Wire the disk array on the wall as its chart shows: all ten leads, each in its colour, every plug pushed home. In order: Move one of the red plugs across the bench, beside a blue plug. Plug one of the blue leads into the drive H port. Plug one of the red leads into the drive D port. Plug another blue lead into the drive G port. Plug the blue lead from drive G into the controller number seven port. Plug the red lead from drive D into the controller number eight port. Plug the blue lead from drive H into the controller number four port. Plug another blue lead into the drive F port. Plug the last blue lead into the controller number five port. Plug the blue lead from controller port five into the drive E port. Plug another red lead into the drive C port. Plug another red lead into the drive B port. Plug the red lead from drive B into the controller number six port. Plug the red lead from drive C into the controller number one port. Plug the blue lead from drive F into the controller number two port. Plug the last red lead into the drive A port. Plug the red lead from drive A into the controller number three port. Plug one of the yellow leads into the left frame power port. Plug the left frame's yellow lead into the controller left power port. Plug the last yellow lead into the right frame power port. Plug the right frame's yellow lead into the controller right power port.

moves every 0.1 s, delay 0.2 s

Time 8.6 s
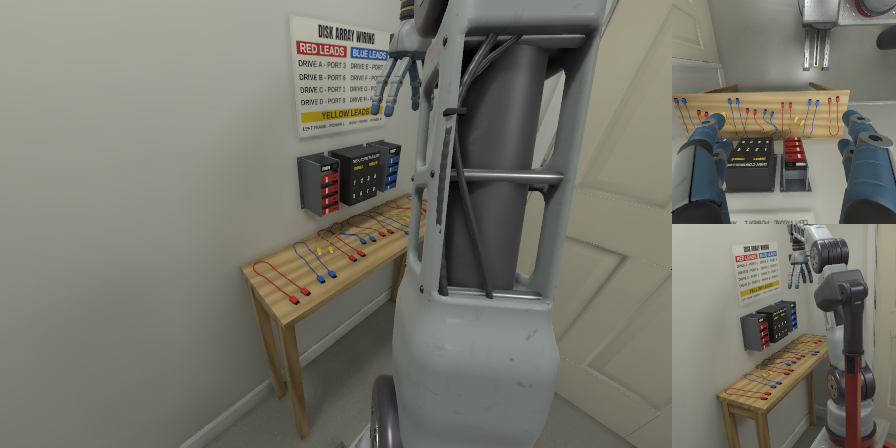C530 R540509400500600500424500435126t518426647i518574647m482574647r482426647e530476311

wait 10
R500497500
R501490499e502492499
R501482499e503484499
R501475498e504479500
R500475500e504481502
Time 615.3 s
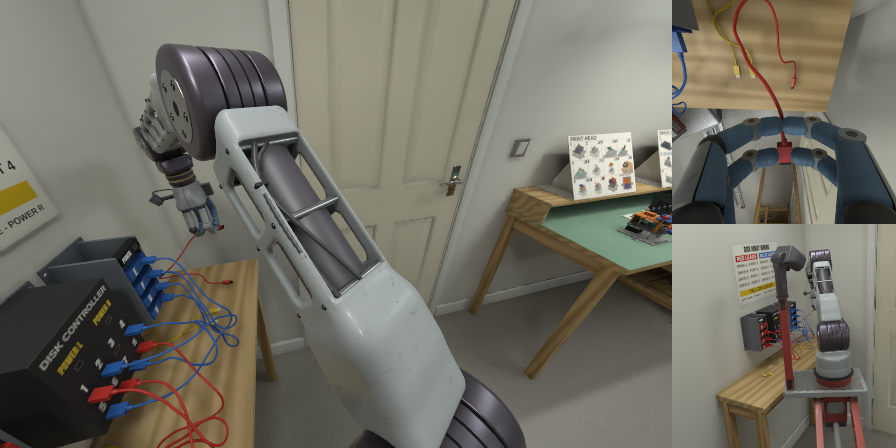C530 R416581395515599507462499592000t519493631i518506631m482514630r482487630e473499325

R521446505503480494500
R521447505504480494500
R523448505505480495500
R528452504504479496500
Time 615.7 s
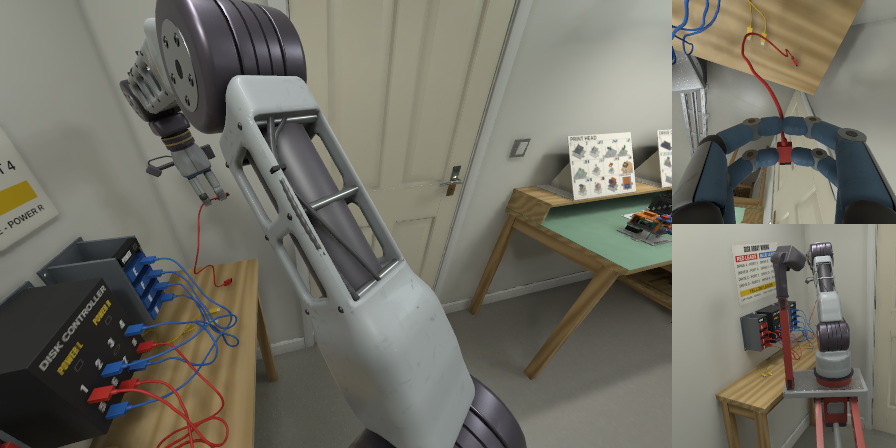C530 R426556398520596518434500575000t519492631i518506631m482514630r482487630e480492320

R533457505503478497500
R541463504502477498500
R546468504502475499500
R552474503501475499500m500474481
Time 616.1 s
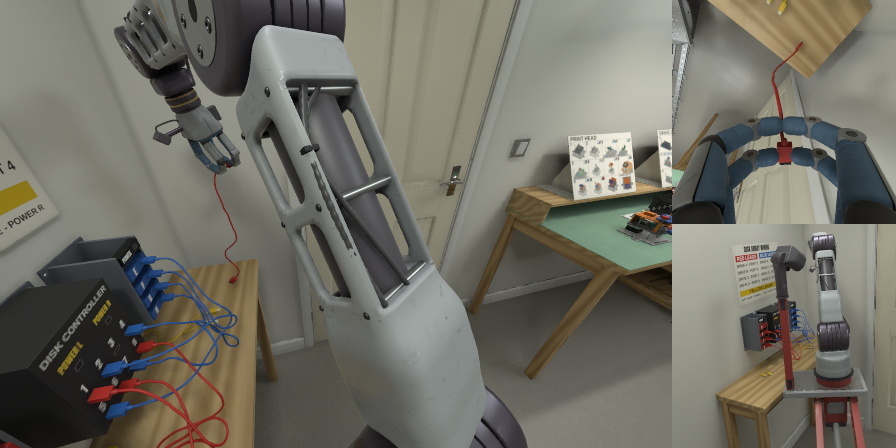C530 R437540400518595528416500554000t519492631i518506631m482514630r482487630e492482312

R554478501500475500500
R552483493500476500500
R547485484500477500500
R540490472500479499500
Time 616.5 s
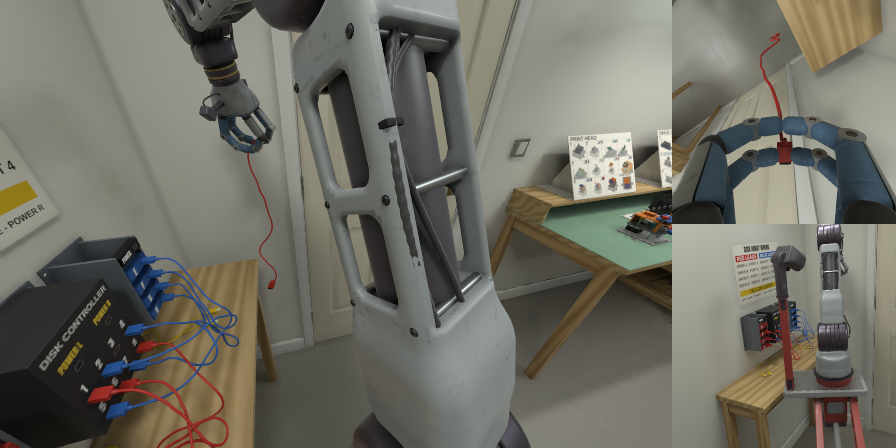C530 R458529401507594533402499521000t519493631i518506631m482514630r482487630e509474300

R534494462500481500500
R526497451500485500500
R520499446500488500500
R513500442500491499500
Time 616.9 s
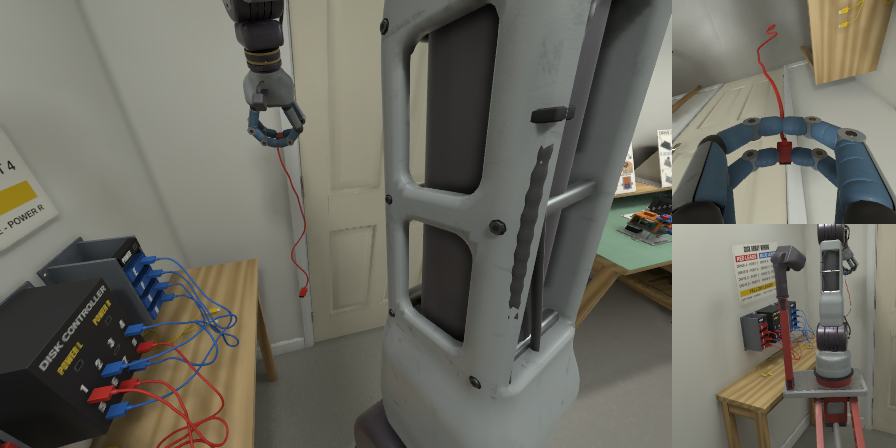C530 R473526388497594534400499492000t519493630i518505631m482514630r482487630e522469280

R510500441499493499500
R506500442499495500500
R505500444499496500500
R504500452499497500500
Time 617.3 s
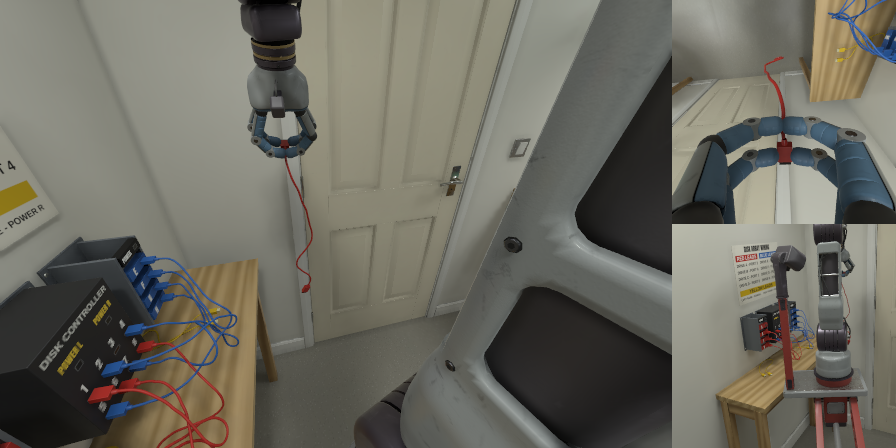C530 R478526364493594534402500480000t519493630i518505631m482514630r482487630e535470260

R503499461499498500500
R502500473
R501500483499499500500
hold
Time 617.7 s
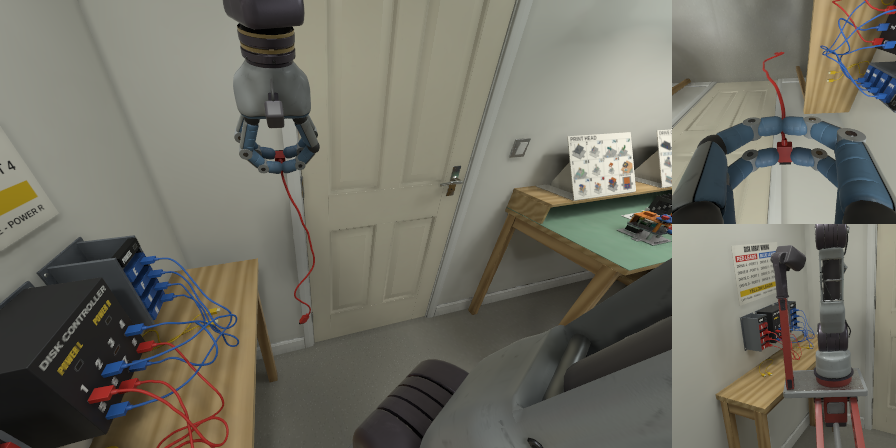C530 R480526345491594534403500476000t519493630i518505631m482514630r482487630e546473250

R500499498
hold
R500500500
hold
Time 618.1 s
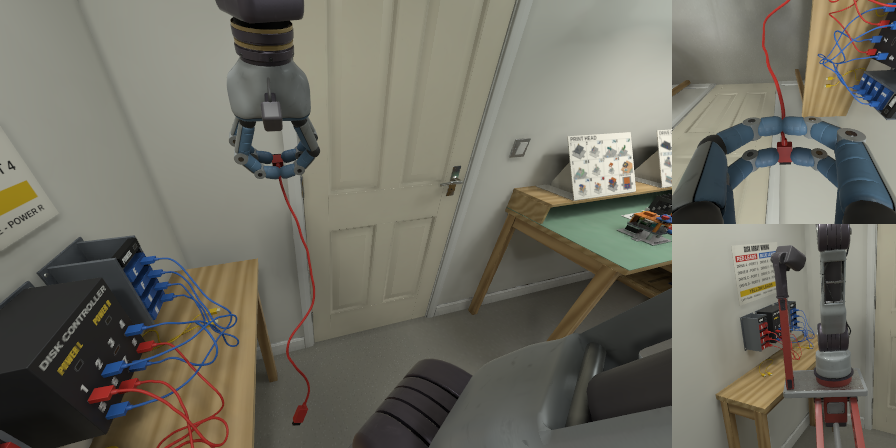C530 R480526342491594533403500475000t519493630i518505631m482514630r482487630e547474250

hold
hold
hold
hold
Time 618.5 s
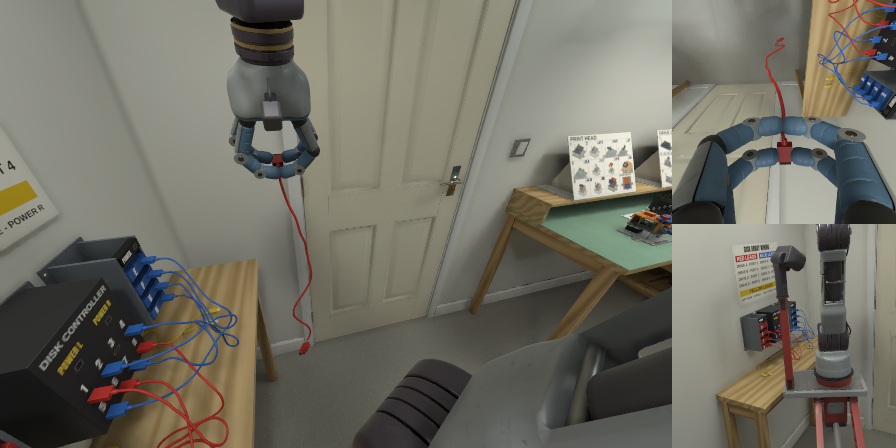C530 R480526342491594533403500475000t519493630i518505631m482514630r482487630e547474250

hold
hold
B500499502
B497495508
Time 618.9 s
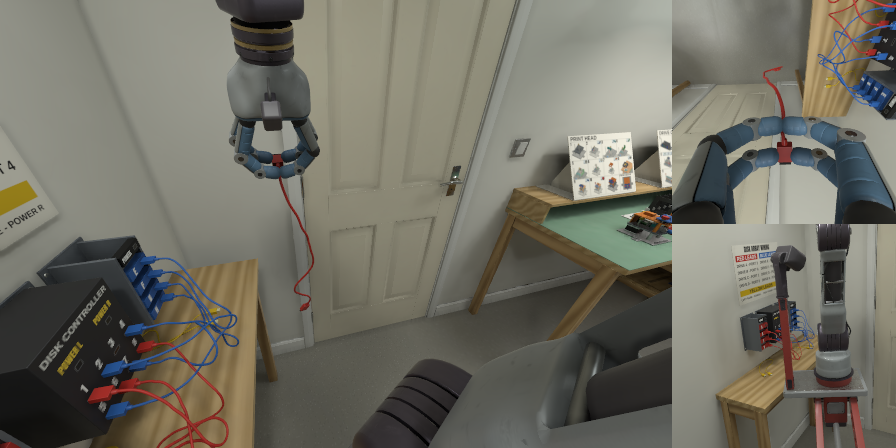C530 R480526342491594533403500475000t519493630i518505631m482514630r482487630e547474250

B493487519
B490478533
B485470545
B480464556
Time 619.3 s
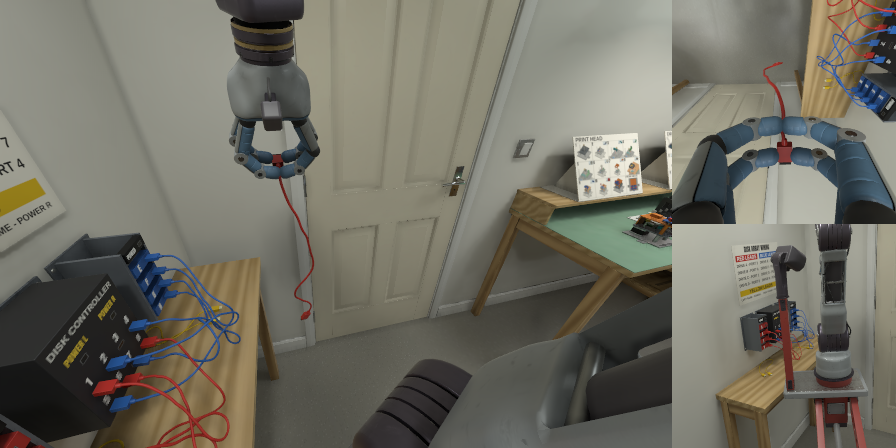C530 R480526342491594533403500476000t519493630i518505631m482514630r482487630e548474250

B475458565
B470454572
B466452577
B462452580
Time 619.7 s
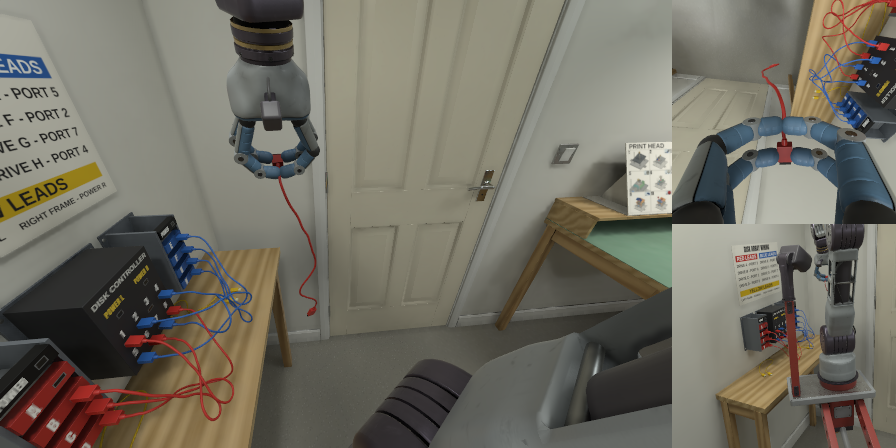C530 R480526342491594533403500476000t519493630i518505631m482514630r482487630e549474249

B458454581
B456458579
B457462576
B459467570
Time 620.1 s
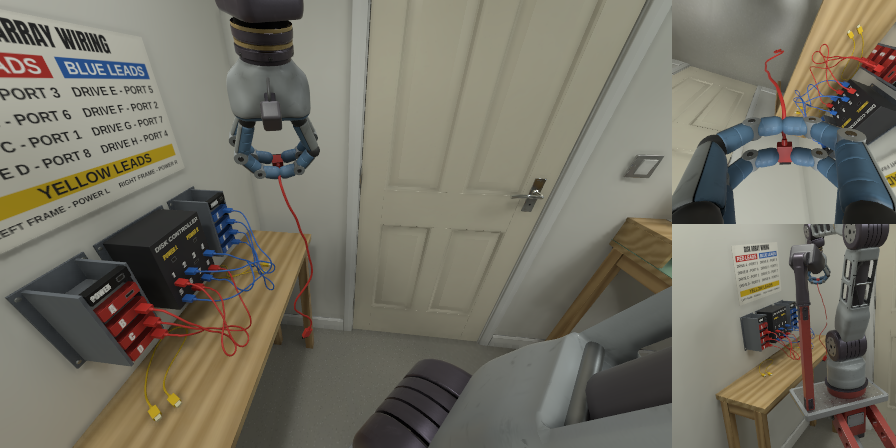C530 R480526342491594533403500476000t519493630i518505631m482514630r482487630e549474248

B461473563
B466479554
B473485543
B480490531
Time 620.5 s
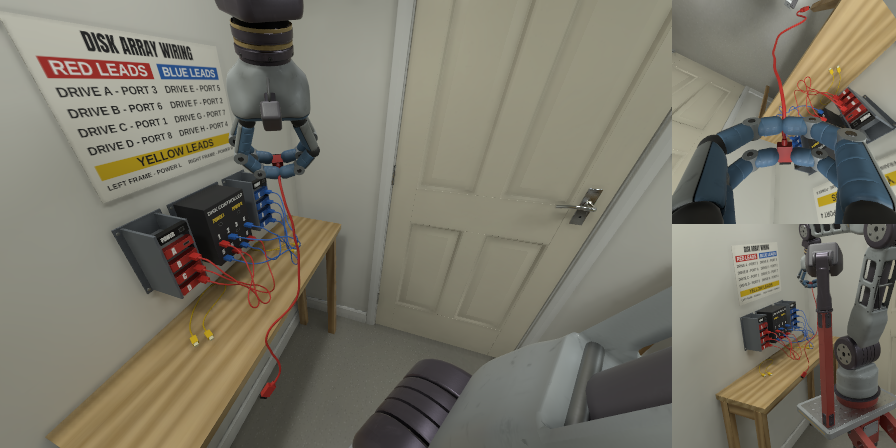C530 R480526342491594533403500476000t519493630i518505631m482514630r482487630e548474249

B488495518
hold
hold
hold
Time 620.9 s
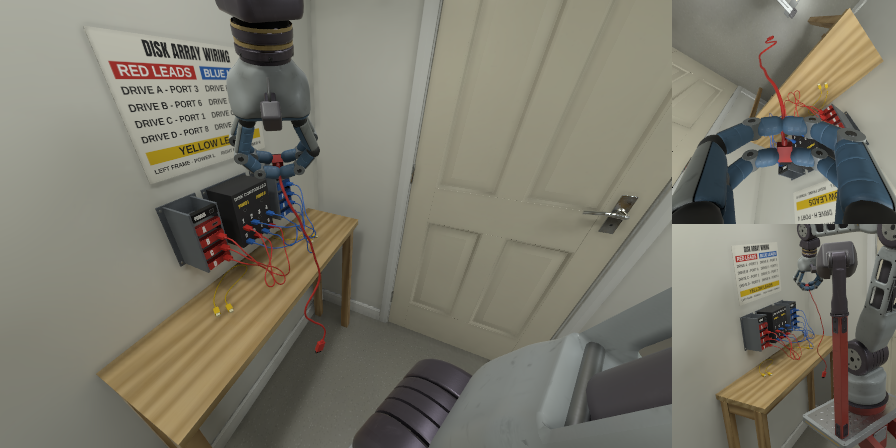C530 R480526342491594533403500475000t519493630i518505631m482514630r482487630e547474250

hold
hold
hold
hold
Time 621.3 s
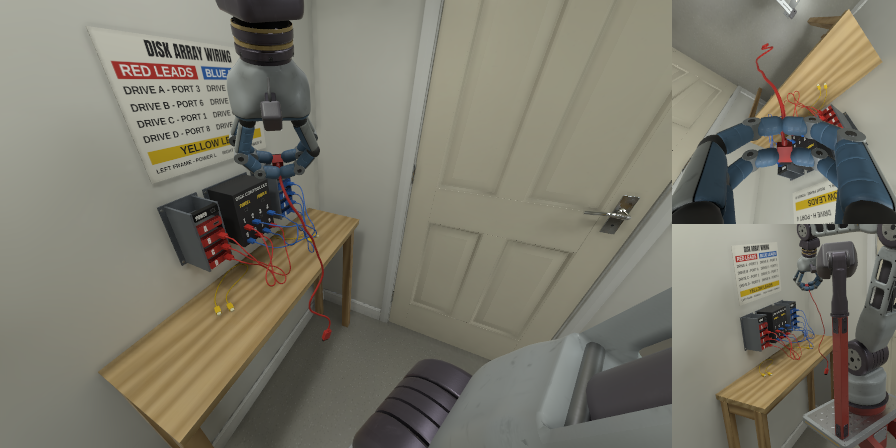C530 R480526342491594533403500475000t519493630i518505631m482514630r482487630e547474250

R495500498500502500500
R489499496500504500500
R480498492500507500500
R471498488500510500500
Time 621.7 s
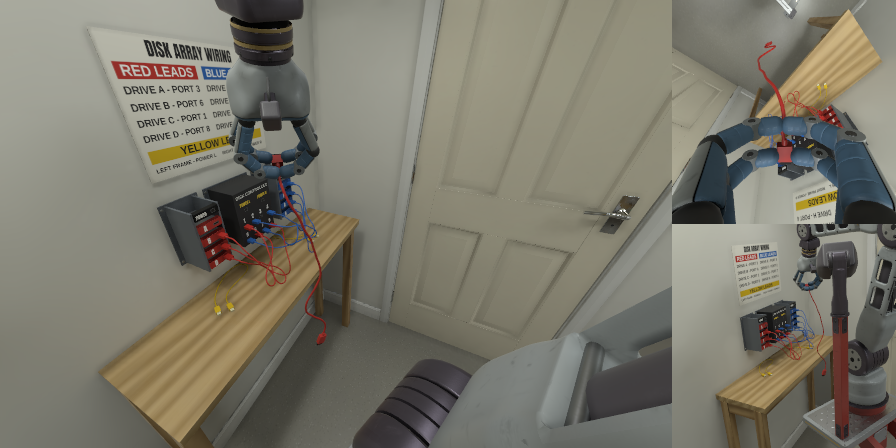C530 R479526342492594533403500477000t519493630i518505631m482514630r482487630e547473251

R459498485500514500500
R451497485500518500500
R446498489500519500500
R445499496499519500500
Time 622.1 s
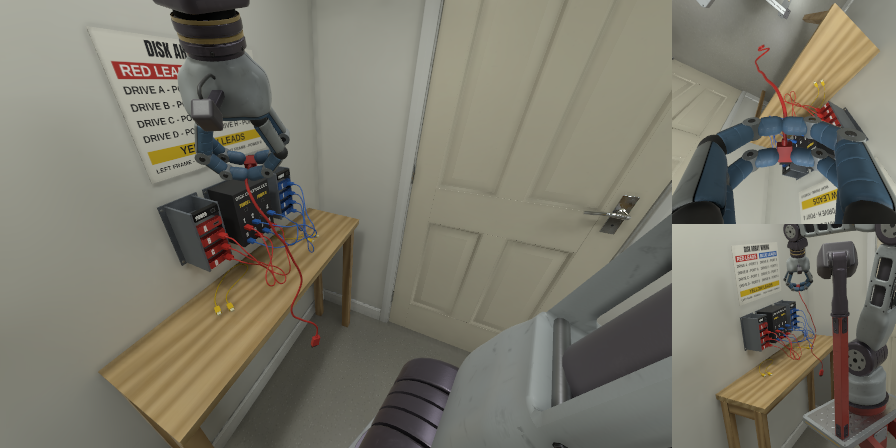C530 R465525337498594534400500494000t519493630i518505631m482514630r482487630e542471263

R444501506499519500500
R445502515500519501500
R445504521500518501500
R446504524500517501500t499518486r500527481
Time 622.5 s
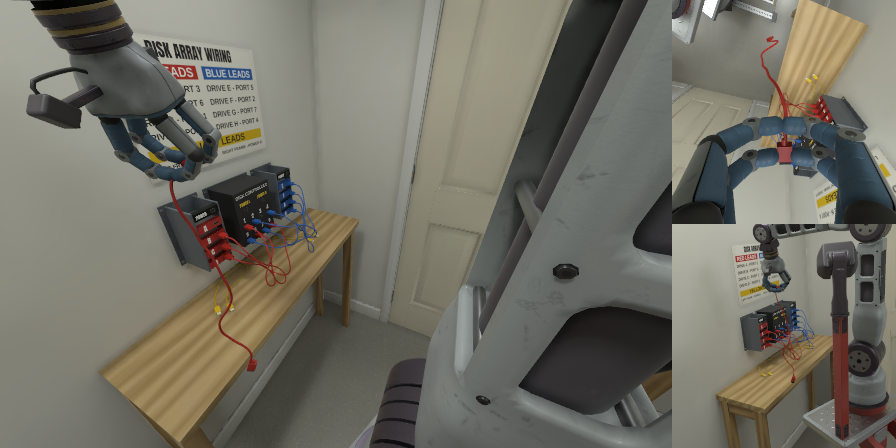C530 R443524337508594533402501521000t519493631i518505631m482514630r482487630e520469277

R446505525500517500500
R449504525500516500500
R456504522500514500500
R465502517501511501500m500473481
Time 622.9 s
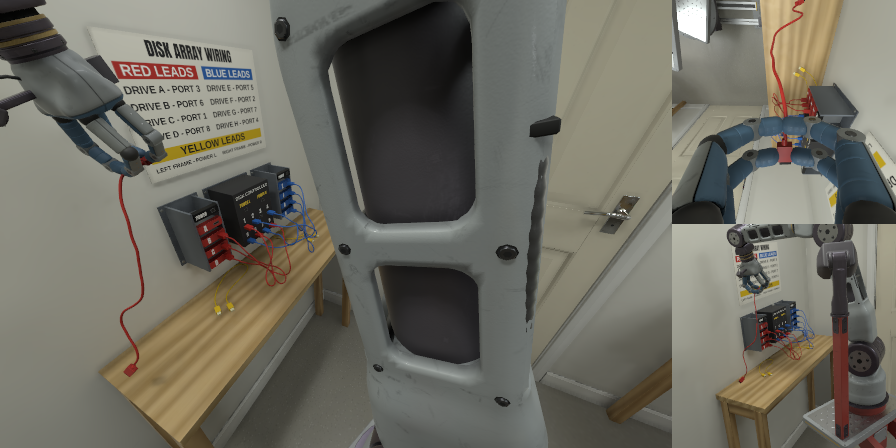C530 R421526346516594530411501545000t519493631i518505631m482514630r482487630e493476289

R476501511501508501500
R485501507500505500500
R494501504500502500500
Ri500473477
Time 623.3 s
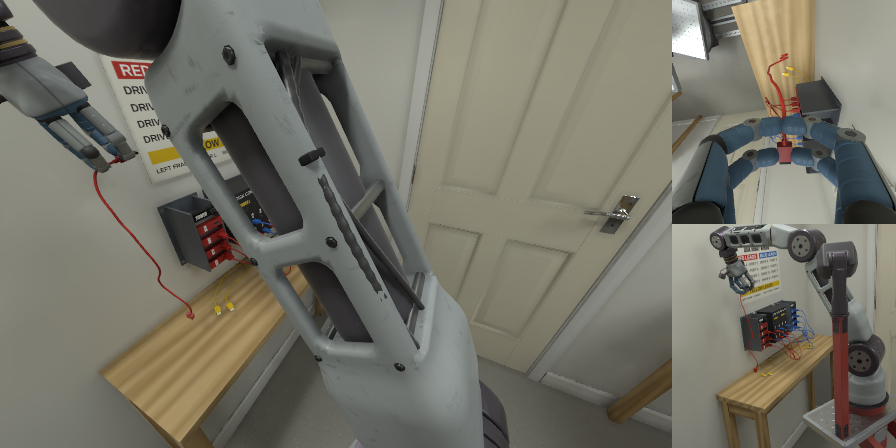C530 R407527353520594527419500559000t519493631i518505631m482514630r482487630e479483296

hold
hold
hold
hold
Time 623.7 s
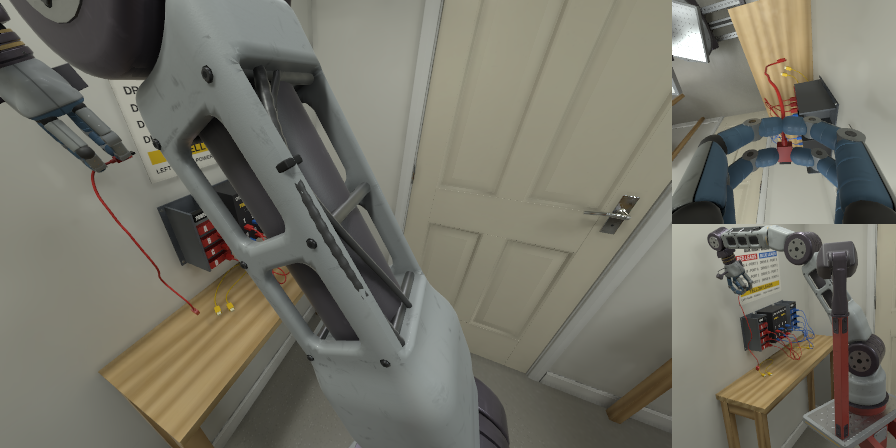C530 R407527354520594528419500559000t518493631i518505631m482514631r482487630e478483296

hold
hold
hold
hold
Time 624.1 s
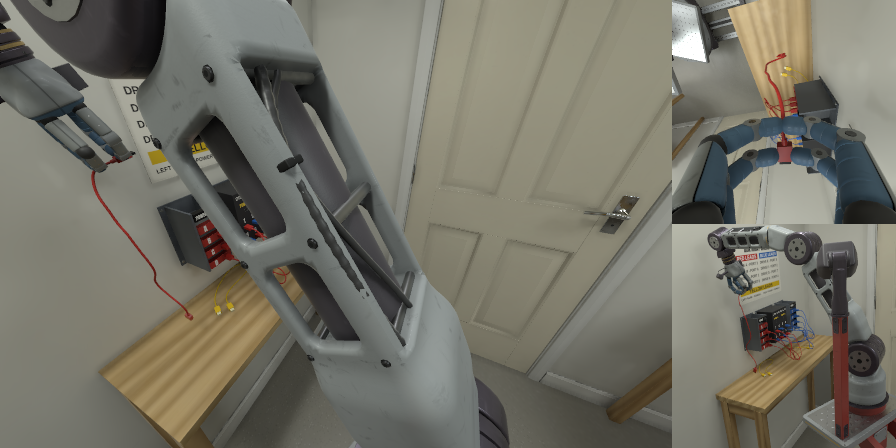C530 R407527353520594528419500559000t518493631i518505631m482514631r482487630e479483296

hold
hold
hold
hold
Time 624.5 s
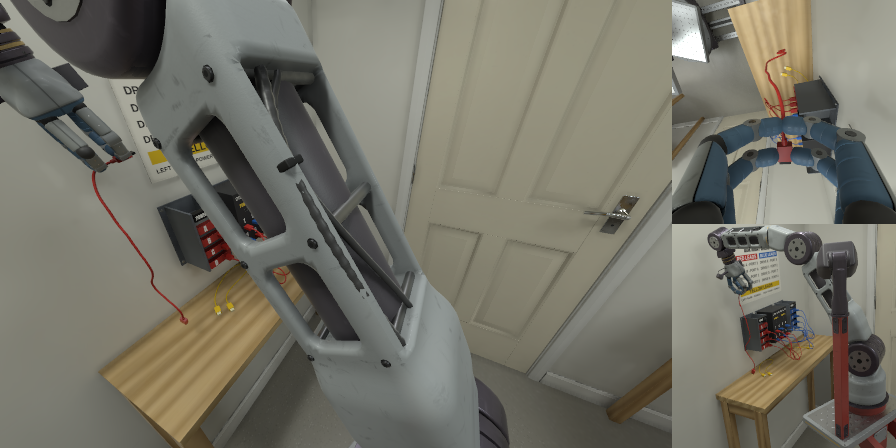C530 R407527354520594528419500559000t518493631i518505631m482514631r482487630e479483296

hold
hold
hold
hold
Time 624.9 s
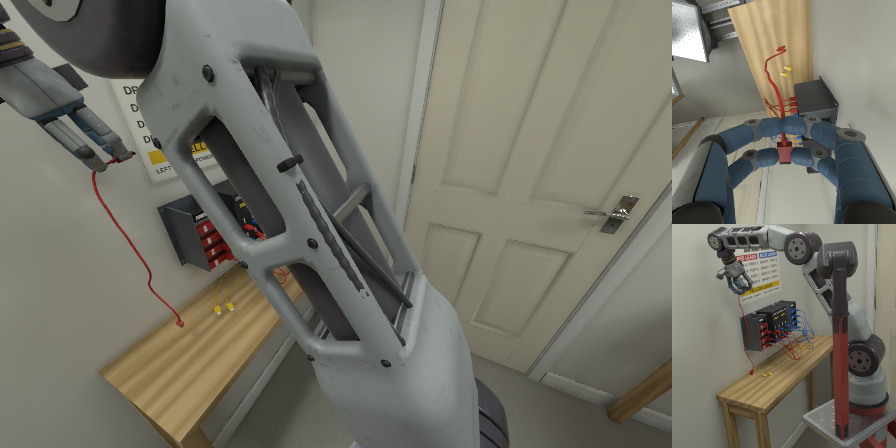C530 R407527354520594528419500559000t518493631i518505631m482514631r482487630e479483296

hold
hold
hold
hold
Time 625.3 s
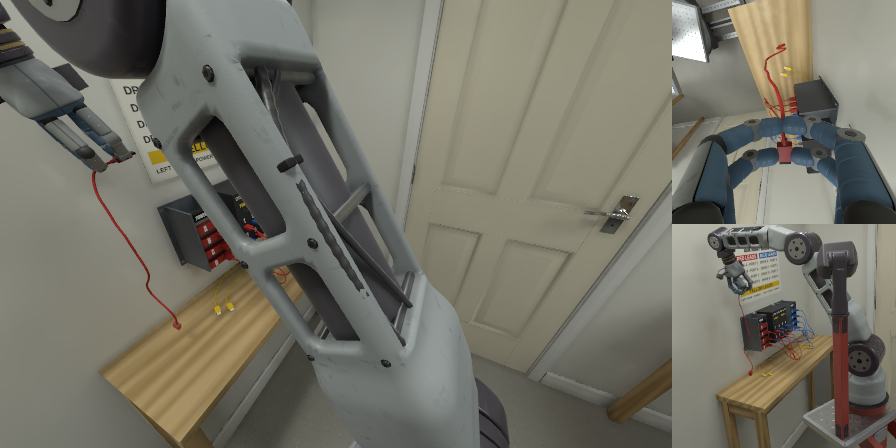C530 R407527354520594528419500559000t518493631i518505631m482514631r482487630e479483296

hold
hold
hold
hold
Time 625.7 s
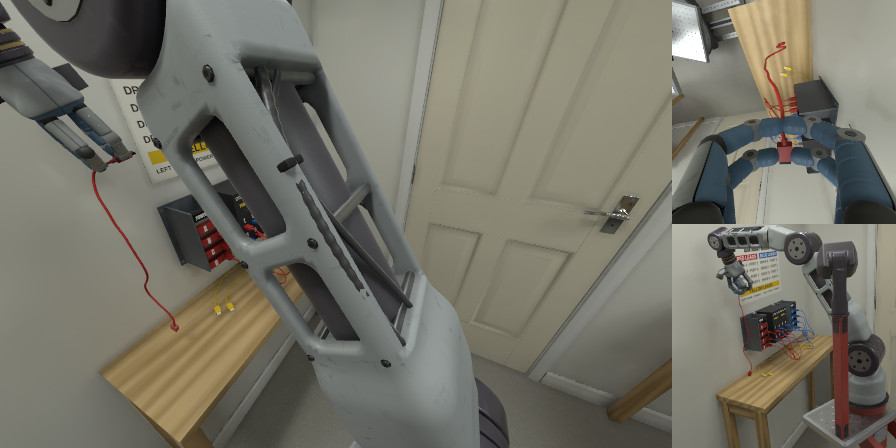C530 R407527354520594528419500559000t518493631i518505631m482514631r482487630e479483296

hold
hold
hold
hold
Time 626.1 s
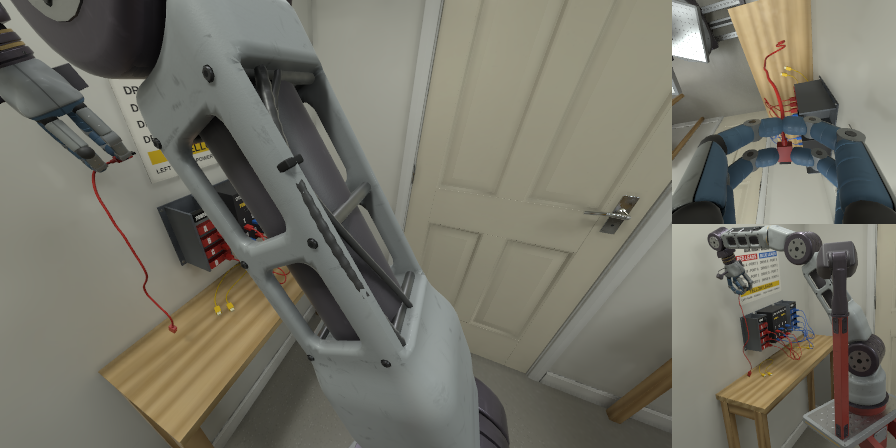C530 R407527354520594528419500559000t518493631i518505631m482514631r482487630e479483296

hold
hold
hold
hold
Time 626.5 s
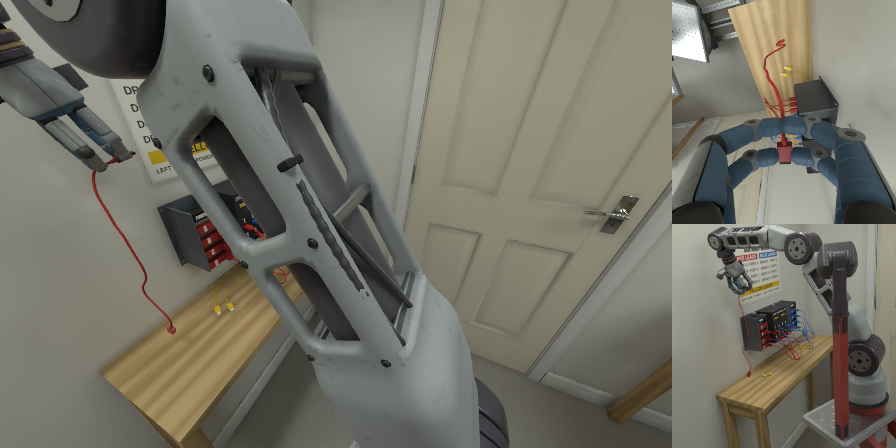C530 R407527354520594528419500559000t518493631i518505631m482514631r482487630e479483296

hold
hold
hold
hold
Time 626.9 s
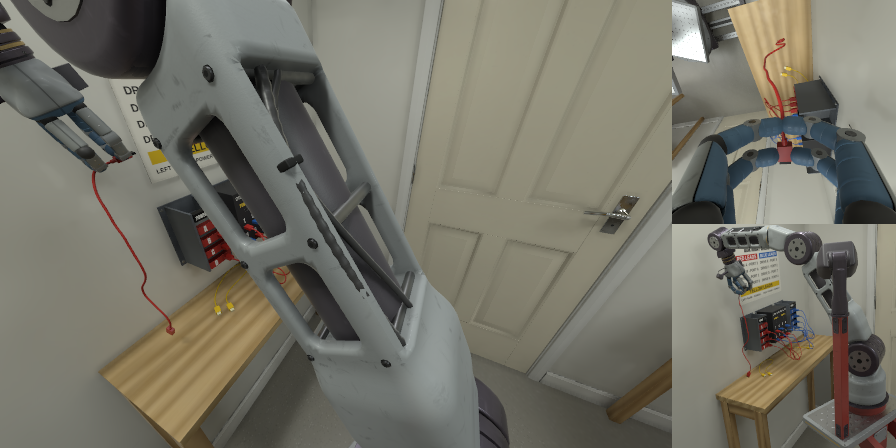C530 R407527354520594528419500559000t518493631i518505631m482514631r482487630e479483296

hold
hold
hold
R501502500
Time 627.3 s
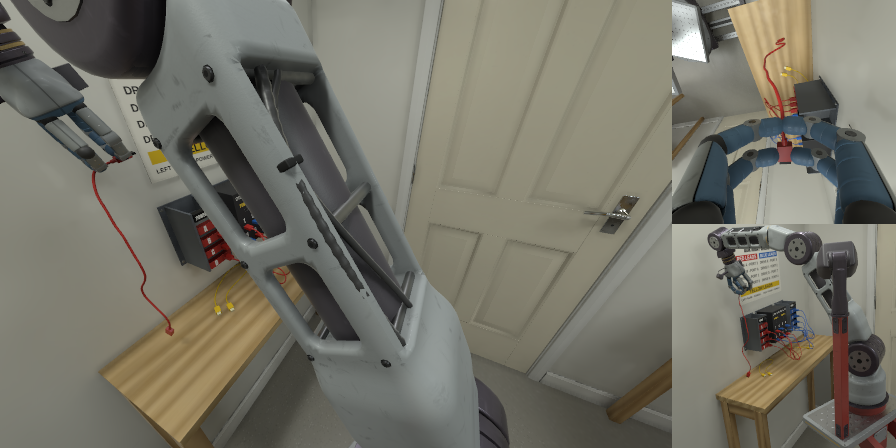C530 R407527354520594528419500559000t518493631i518505631m482514631r482487630e479483296

R502505500
R503509501
R505514501500499500500
R507518502500498500500
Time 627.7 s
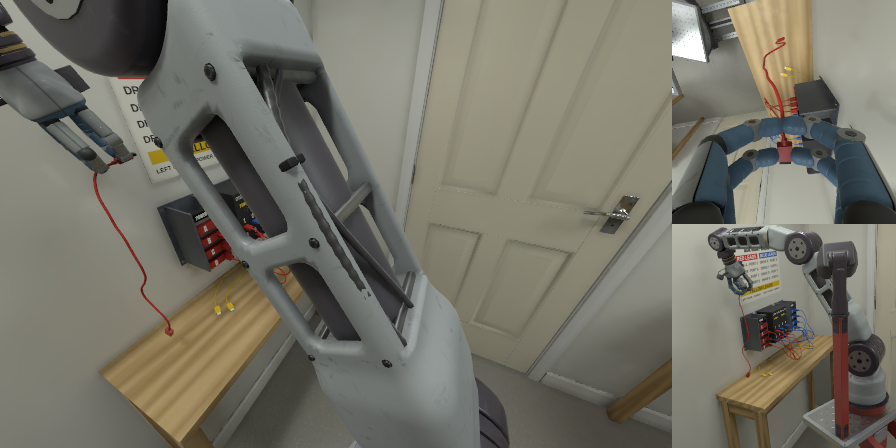C530 R407529354520594528419500559000t518493631i518505631m482514631r482487630e479483296

R509521502500498500500
R512523504500497500500
R515522506499496501500
R519519509499494501500
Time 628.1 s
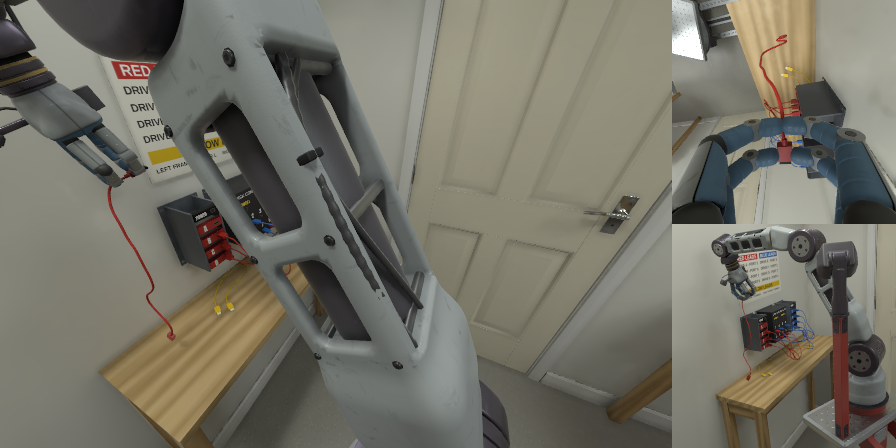C530 R410536354520594528418500557000t518493631i518505631m482514631r482487630e483480295

R522519510499492501500
R526518512499491501500
R527519513498489501500
R529520514498486501500
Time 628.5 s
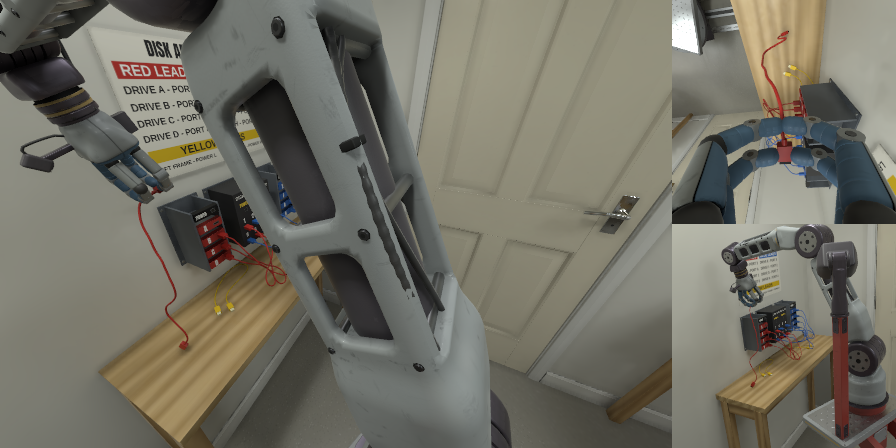C530 R418545358516595529413500549000t518493631i518505631m482514631r482487630e492477293

R530521515497482501500
R531522516497478501500
R531524517496474501500
R530524517496472500500
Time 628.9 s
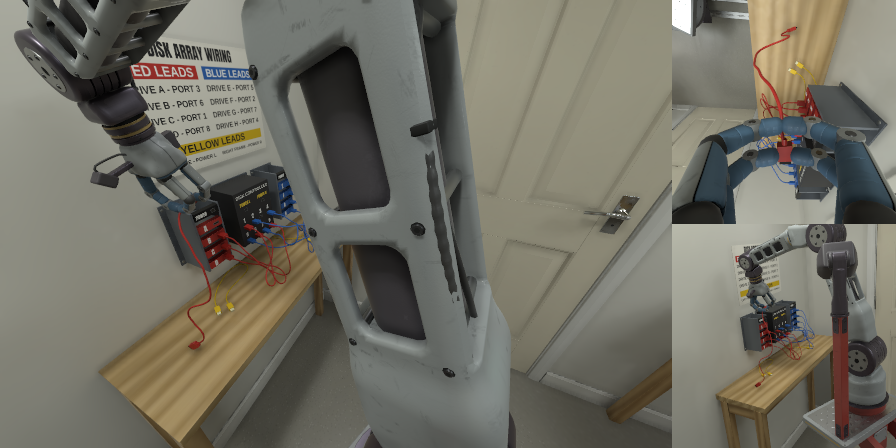C530 R430553364508596528404500528000t518493631i518505631m482514631r482487630e501474292

R528524517496470500500
R522523516495468499500
R517521515495467499500
R509520515495465498500
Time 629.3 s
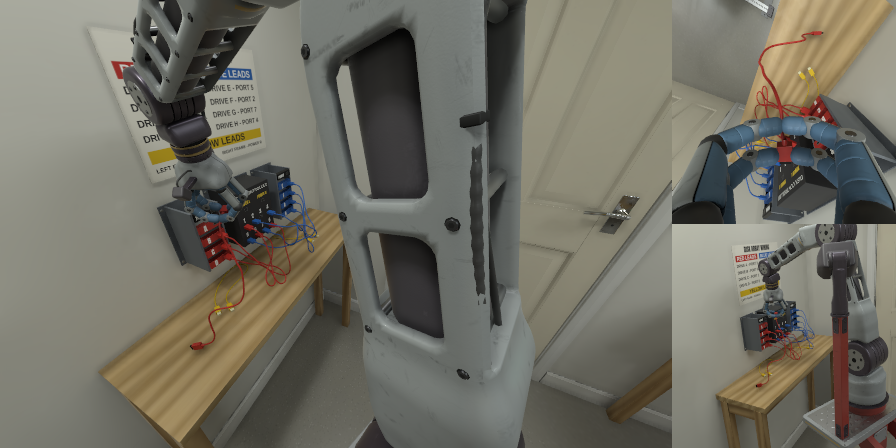C530 R442563371497597523401500488000t518493631i518505631m482514631r482487630e507473293

R505519514496464497500
R497519516496463497500
R491519517496463497500
R483518518497468497500
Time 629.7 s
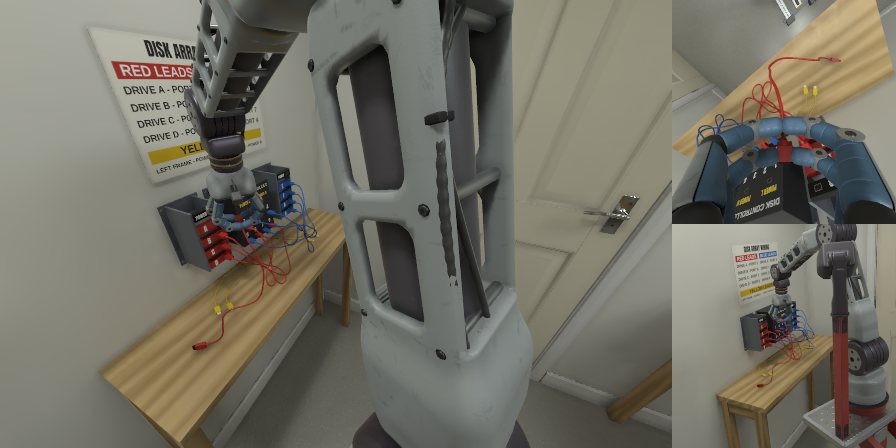C530 R445572376491599513419500442000t518493631i518505631m482514631r482487630e505475301

R478515518499474498500
R476511516500483499500
R479508513500491499500
R484505508
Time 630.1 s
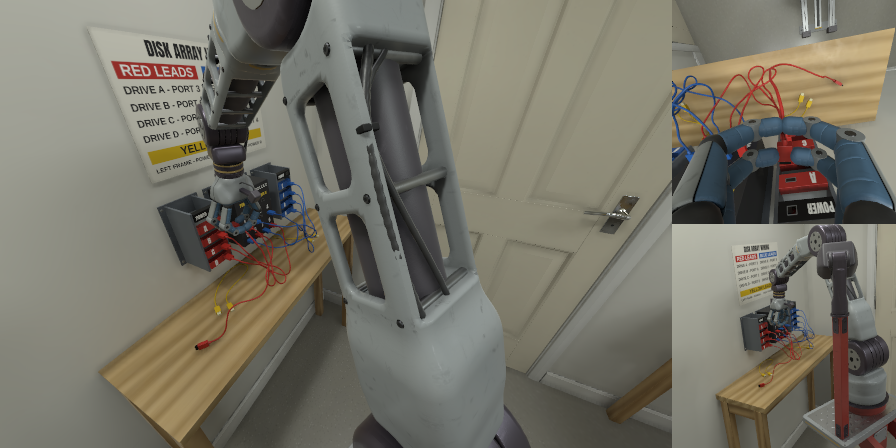C530 R438578384491599505450500413000t518493631i518505631m482514631r482487630e496481312

R490503505500499500500
hold
R499500501
hold
